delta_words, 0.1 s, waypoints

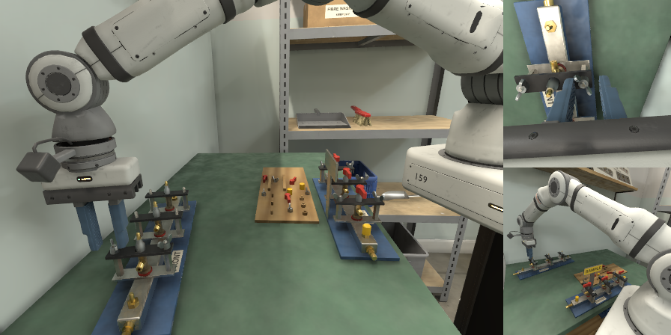R -221 219 343, 0 100 1, -99 0 -11, 27. Base. Camera 320, -1 31 95, 100 3 0

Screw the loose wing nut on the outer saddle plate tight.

R right 2 down 3 away 1 tipnear 1 close 3 B499500500
